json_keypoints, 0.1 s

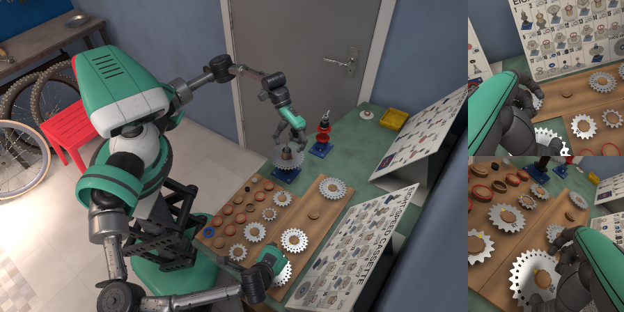R 531 -258 57, -6 14 -99, 34 93 12, 41, tips 15 8 117, 15 85 118, 6 44 75, -10 40 66, -22 39 59. L 561 92 213, -15 -39 -91, -93 37 0, 41, tips 15 -8 117, 15 -85 117, 6 -44 74, -9 -40 66, -21 -39 60. Base. Camera 609 -644 995, -21 64 -74, 97 20 -10
{"right": {"points": [537.9, -275.1, 175.3, 520.5, -286.2, 53.2, 540.9, -229.5, 60.3], "thumb": [14.6, 8.5, 117.3], "index": [14.8, 84.8, 117.9], "middle": [6.2, 43.5, 74.6], "ring": [-9.9, 40.1, 65.7], "little": [-21.6, 38.9, 59.3]}, "left": {"points": [579.8, 139.0, 321.4, 532.8, 103.4, 212.5, 589.6, 80.7, 212.6], "thumb": [14.9, -8.4, 116.8], "index": [15.3, -85.3, 117.5], "middle": [6.3, -43.7, 74.3], "ring": [-9.5, -40.4, 65.6], "little": [-20.9, -38.9, 59.7]}, "base": [0.0, 0.0, 0.000]}

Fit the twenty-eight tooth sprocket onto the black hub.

{"right": {"points": [535.3, -284.3, 173.3, 513.9, -288.6, 51.4, 543.7, -236.2, 59.5], "thumb": [14.7, 8.3, 117.1], "index": [14.6, 84.5, 117.8], "middle": [6.2, 43.6, 74.9], "ring": [-9.9, 40.1, 65.6], "little": [-21.4, 38.9, 59.2]}, "left": {"points": [582.0, 105.8, 309.0, 534.2, 71.0, 200.1, 590.8, 47.3, 200.2], "thumb": [14.2, -8.2, 116.8], "index": [15.3, -85.2, 117.5], "middle": [6.3, -43.9, 74.5], "ring": [-9.5, -40.4, 64.6], "little": [-20.7, -38.8, 59.7]}, "base": [0.1, 0.0, 0.000]}
